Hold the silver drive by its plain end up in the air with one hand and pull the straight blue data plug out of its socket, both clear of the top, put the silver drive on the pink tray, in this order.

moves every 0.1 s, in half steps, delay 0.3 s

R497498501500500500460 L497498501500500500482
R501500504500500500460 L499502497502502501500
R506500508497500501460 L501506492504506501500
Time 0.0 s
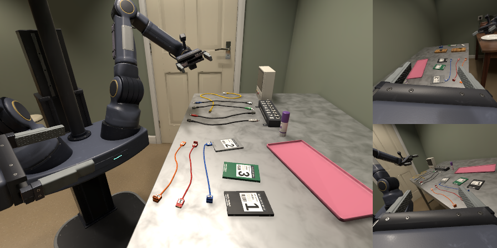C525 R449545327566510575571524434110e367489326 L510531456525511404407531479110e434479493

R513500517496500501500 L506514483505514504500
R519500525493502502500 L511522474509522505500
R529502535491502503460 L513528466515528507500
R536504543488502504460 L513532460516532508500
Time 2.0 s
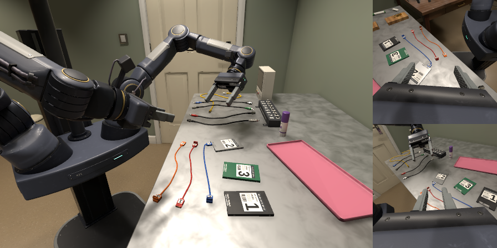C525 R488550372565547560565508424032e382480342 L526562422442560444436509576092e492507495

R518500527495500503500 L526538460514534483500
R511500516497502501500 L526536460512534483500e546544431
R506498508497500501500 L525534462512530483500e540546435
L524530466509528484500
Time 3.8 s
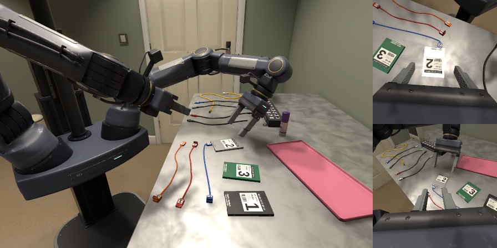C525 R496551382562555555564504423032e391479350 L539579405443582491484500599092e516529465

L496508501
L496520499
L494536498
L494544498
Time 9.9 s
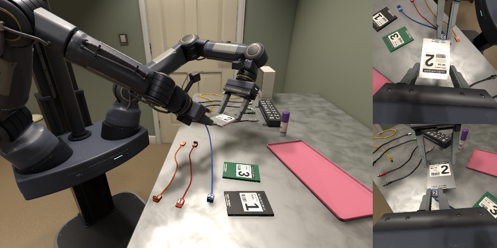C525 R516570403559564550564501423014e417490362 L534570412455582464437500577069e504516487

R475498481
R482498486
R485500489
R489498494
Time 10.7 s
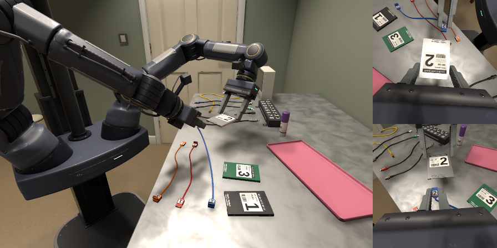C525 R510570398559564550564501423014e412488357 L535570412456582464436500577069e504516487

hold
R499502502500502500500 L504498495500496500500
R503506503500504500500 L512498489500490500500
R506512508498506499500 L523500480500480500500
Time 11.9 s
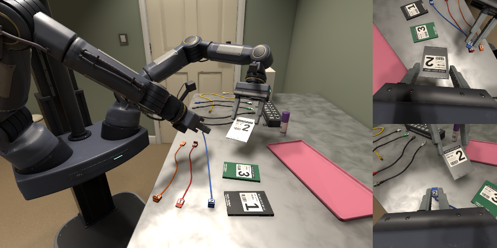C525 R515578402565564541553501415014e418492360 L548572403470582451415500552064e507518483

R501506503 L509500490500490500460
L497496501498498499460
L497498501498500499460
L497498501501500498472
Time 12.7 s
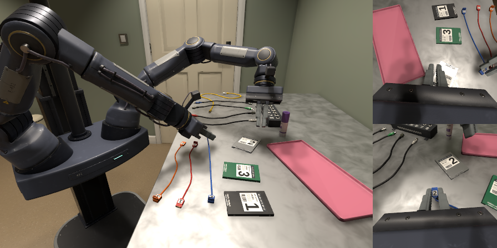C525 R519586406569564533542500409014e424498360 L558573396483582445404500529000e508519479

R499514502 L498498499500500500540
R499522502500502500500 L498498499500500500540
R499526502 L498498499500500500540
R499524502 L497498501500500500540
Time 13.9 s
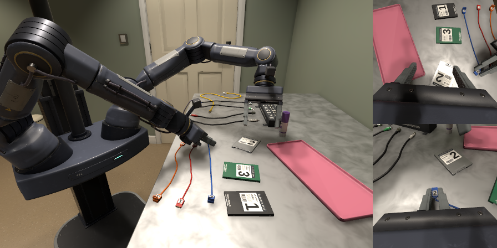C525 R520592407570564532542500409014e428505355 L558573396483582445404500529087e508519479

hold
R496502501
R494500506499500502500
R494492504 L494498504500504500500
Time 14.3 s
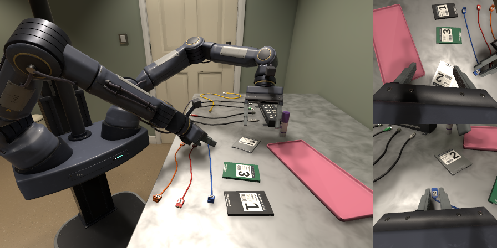C525 R520592406570564532541500409026e428505354 L558573396483582445404500529087e509519479

R495482503 L490500505498508499500
R495464490 L484506510498514499500
R490456473 L479510514500520500500
R482460446 L474514521500528500500
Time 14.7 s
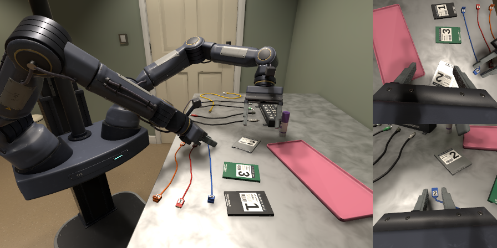C525 R520592407570564532541500409030e428504356 L558574396482582446405500531087e509519479

R475472422 L473516525500532500500
R472478405 L474516523500530500500
R472480407 L477514520500526500500
R476482420 L483508513500518500500
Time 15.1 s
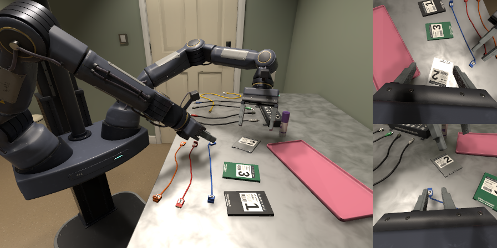C525 R518584399570564532541500409030e422497358 L554576400474582449411500546087e509521480

R479484434 L489504509500510500500
R484488453
R489492469 L495500503500502500500
R494496485
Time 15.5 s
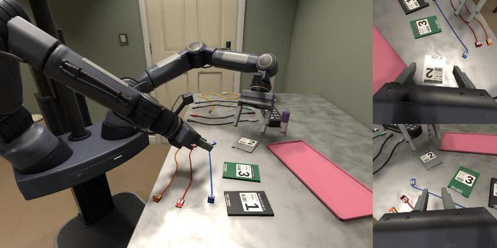C525 R513580381570564532541500409030e414493349 L550579403466582453419500559087e510524481

hold
hold
hold
hold
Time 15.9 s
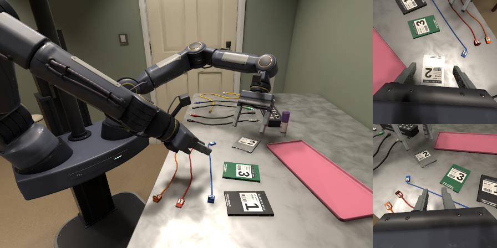C525 R511579375570564532542500409030e410492347 L550579404465582454420500560087e510524481

hold
L498496499
hold
L496498499
L496498499
hold
L498498499
L498508499
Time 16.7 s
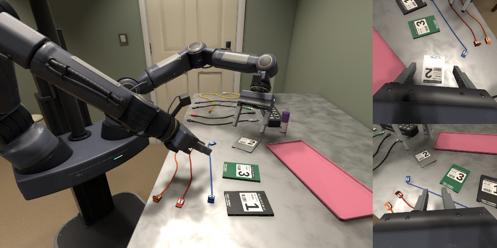C525 R511579375570564532541500409030e410492347 L550579403465582454420500560087e510524481

L496518499
L495534496
L496542494
L497542497
L498536499
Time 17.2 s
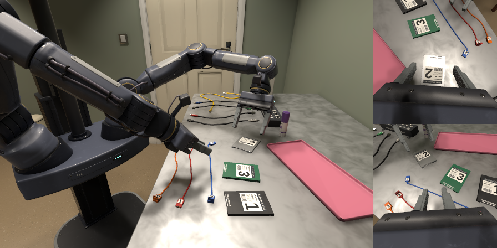C525 R511579375570564532541500409030e410492347 L550581403465582454420500560087e511525481

L496528499
L496520499
L498510499
hold
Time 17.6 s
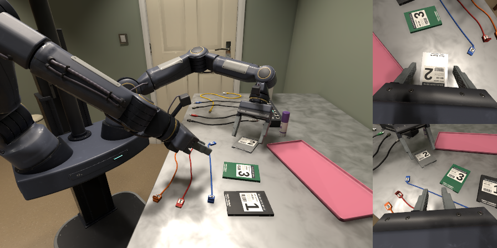C525 R511579375570564532541500409030e410492347 L549590402465582454420500560087e512529481

hold
L497498501501500498460
L497498501501500498460
L497498501500500500460
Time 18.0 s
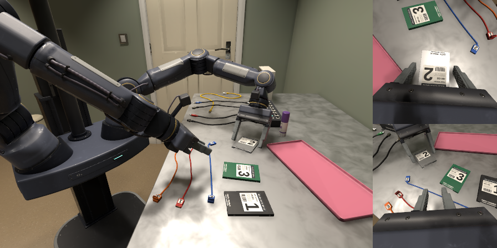C525 R511579375570564532541500409030e410492347 L549593402465582454420500560086e512531481

hold
hold
L496498499500500500460
L496498499502500501490
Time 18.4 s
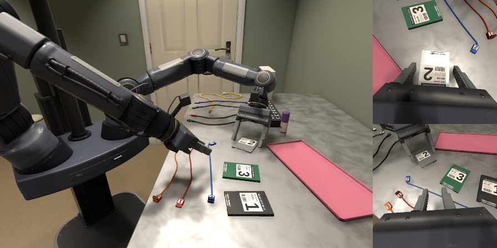C525 R511579375570564532541500409030e410492347 L549593402465582454420500560080e512531481

L498498499502500501490
L497498501500500500490
L497498501
hold
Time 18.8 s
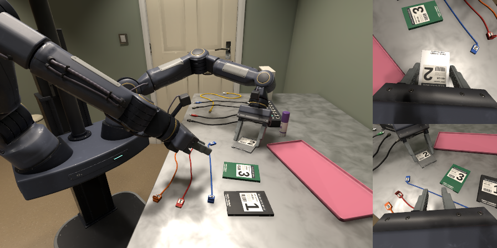C525 R511579375570564532541500409030e410492347 L549593402465582454420500560069e512531481

hold
hold
L498486499
L498472499
L501448498501498498500
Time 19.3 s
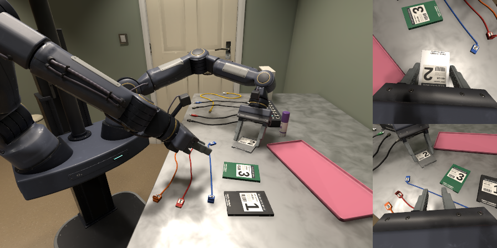C525 R511579375570564532541500409030e410492347 L549593402465582454420500560069e512531481

L504432495501494498500
L518432483500482500500
L532446473499472502500
L542468469500466500500
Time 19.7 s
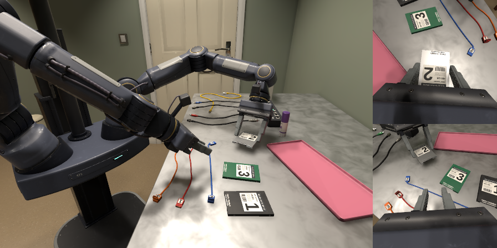C525 R512579375570564532541500409030e410492347 L550586402466582454420500559069e511528481

L542484468500462500500
L544494468501462498500
L544496468499462497500
L544498468499462497500
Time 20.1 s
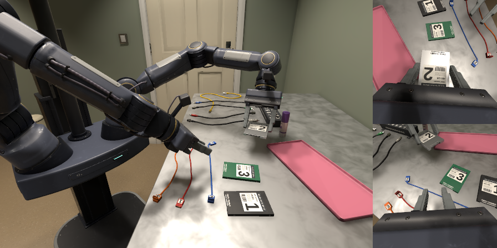C525 R511579375570564532541500409030e410492347 L557577397476582448409499542069e511523477

L544498468500462500500e511512480
L544498468500462500500e511512478
L543498470500464500500e506510481
L543496470501464498500e510512476
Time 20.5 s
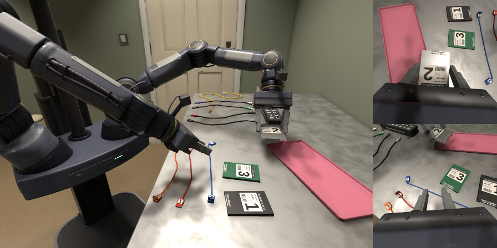C525 R511579375570564532541500409030e410492347 L567576390491582443401500516069e512522474

L543500470501462498500
L542506469501462498500e509510471
L541512471501464498500e516536476
L535532476500470500500e519554481
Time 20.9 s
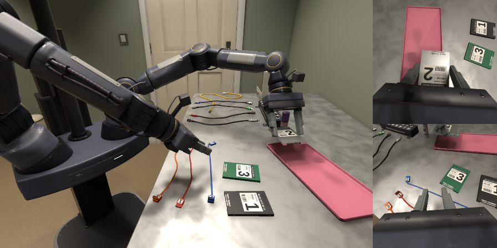C525 R511579375570564532541500409030e410492347 L576576384505582443401499490069e514525470

L526552483498476499500e519558487
L513554492e513544494
L503548497e507532498
L498532499501500498500e505520497
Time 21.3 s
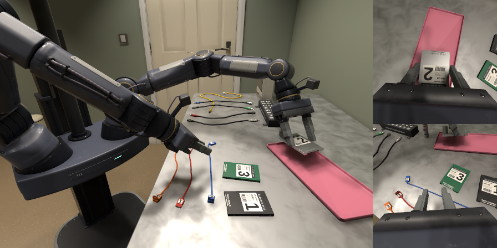C525 R512579375570564532541500409030e410492347 L585582378519582446406499467069e517531465

L496520501
L497508501
L497502501
hold
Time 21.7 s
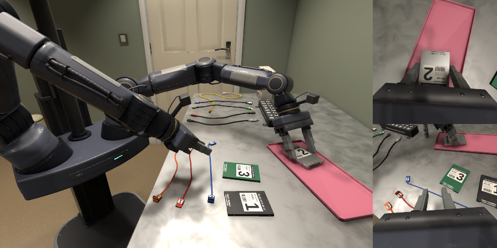C525 R511579375570564532541500409030e410492347 L586591377521582447407500463069e518538464

hold
L497498501500500500514
hold
hold
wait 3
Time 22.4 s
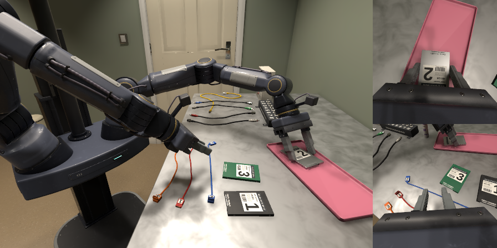C525 R511579375570564532541500409030e410492347 L586592378522582446407500463069e518539465

L498492499
L498480499
L496458501
L494434504
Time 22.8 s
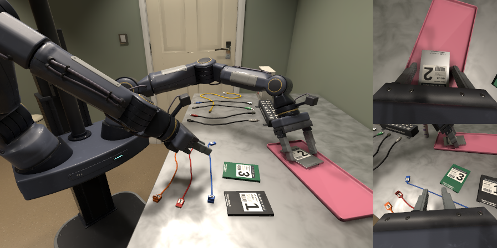C525 R511579375570564532541500409030e410492347 L586592378521582446407500463083e518539465

L493418508
L494408511e492468499
L494420511e497480497
L493446508e501492496
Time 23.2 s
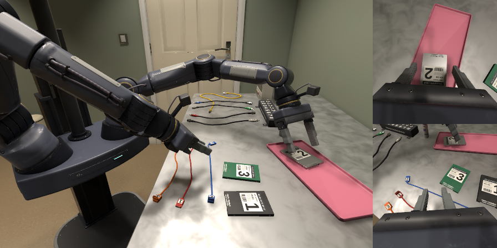C525 R511579375570564532541500409030e410492347 L586582378521582446407500463083e518535465

L494468504e501498498
hold
hold
L498496499
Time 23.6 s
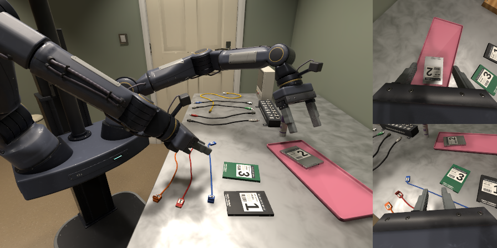C525 R511579375570564532541500409030e410492347 L585568380521582446407500463083e516530465

hold
hold
hold
hold
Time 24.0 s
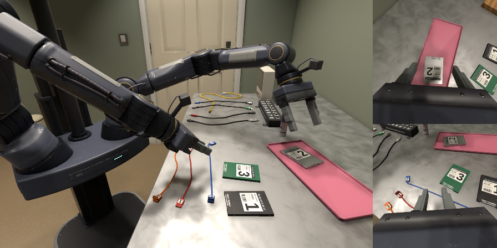C525 R511579375570564532541500409030e410492347 L585568380521582446407500463083e516530466

hold
hold
hold
hold
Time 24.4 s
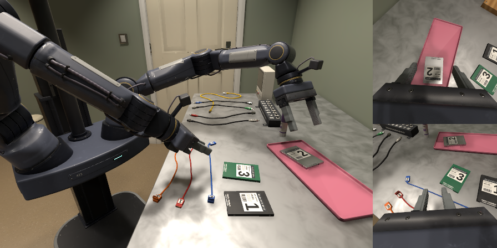C525 R511579375570564532541500409030e410492347 L585568380521582446407500463083e516530465

done
